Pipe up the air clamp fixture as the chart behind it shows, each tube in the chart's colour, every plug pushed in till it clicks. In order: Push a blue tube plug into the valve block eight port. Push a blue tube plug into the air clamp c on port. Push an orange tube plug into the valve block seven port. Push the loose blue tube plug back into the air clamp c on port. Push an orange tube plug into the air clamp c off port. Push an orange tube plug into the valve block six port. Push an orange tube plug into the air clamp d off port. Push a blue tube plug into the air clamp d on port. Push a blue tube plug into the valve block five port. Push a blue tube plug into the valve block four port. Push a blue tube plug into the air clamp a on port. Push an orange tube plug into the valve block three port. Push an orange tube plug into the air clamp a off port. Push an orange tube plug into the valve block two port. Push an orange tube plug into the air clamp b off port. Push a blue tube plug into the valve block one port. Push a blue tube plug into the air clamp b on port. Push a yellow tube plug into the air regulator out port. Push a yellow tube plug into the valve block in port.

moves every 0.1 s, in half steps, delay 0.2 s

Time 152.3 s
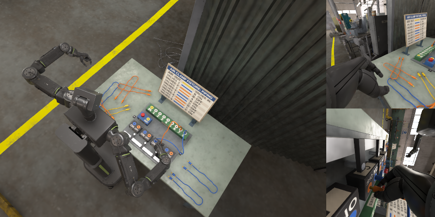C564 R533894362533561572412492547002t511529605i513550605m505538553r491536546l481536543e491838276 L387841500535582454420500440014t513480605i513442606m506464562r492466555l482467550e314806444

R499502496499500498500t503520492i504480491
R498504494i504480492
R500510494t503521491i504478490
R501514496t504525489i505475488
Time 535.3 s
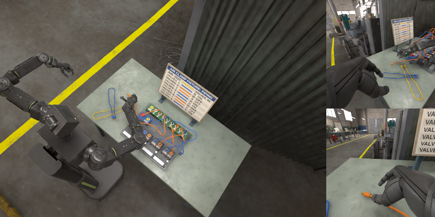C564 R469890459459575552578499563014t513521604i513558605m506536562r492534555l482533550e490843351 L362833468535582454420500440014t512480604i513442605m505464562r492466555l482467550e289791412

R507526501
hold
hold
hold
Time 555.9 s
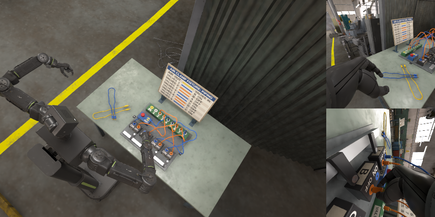C564 R510895379549574546433499574001t507530603i513550605m505537553r491535547l482535543e509818283 L361833467535582454420501440014t512480604i513442605m505464562r492466555l482467550e289791412

R507506496t508527488i506472486r500501499
R504514496
R504520496
R504520496
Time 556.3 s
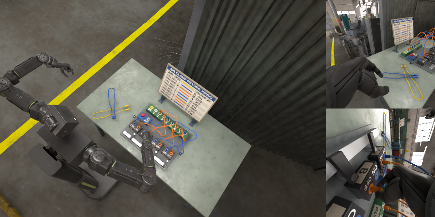C564 R511894379549574545433499574001t509530604i513551605m505537553r491535547l482535543e509817283 L362833468535582454420500440014t512480604i513442605m505464562r492466555l482467550e289791412

hold
hold
R506512497
hold
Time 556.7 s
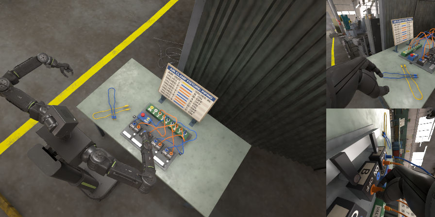C564 R510896379549574546432499574001t508531603i513550605m505537553r491536547l482535543e508818283 L361833467535582454420501440014t512480604i513442605m505464562r492466555l482467550e289791412

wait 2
R506502500
R504494501
R504492501
hold
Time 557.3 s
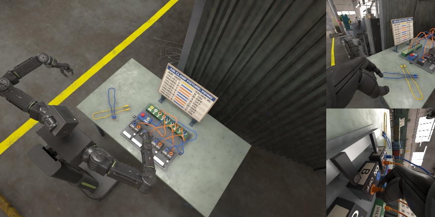C564 R510895379549574546433499574001t508531603i513550605m505537553r491536547l482535543e508818283 L361833467535582454420500440014t512480604i513442605m505464562r492466555l482467550e289791412

hold
hold
hold
R503500497t503515495i503486495
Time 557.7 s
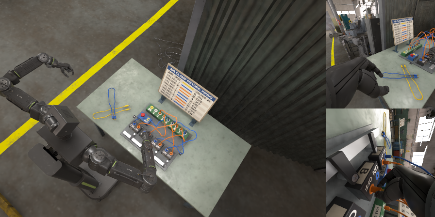C564 R511895379549575545433499574001t510529604i513550605m505537553r491536547l482535543e509817283 L362833468534582454420500440014t512480604i513442605m505464562r492466555l482467550e289791412

Rt500501500i500500501
R498494493t500499500i499501500
R493488490t500499499i499501499
R487476485t500498500i499501499
R477462478t500497500i500502499
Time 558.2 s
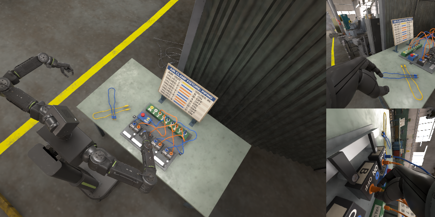C564 R510894379549575545433500574004t510528604i513552606m505537553r491536547l482535543e509817283 L362833467535582454420500440014t512480604i513442605m505464562r492466555l482467550e289791412

R466432463t501493500i500506500m500500503r500499503l500499503
R459406450497504503500t502494500i500505500
R474412437489516514500m500498504r500499506l500499505
R495436429480530528500m500499506r500499503
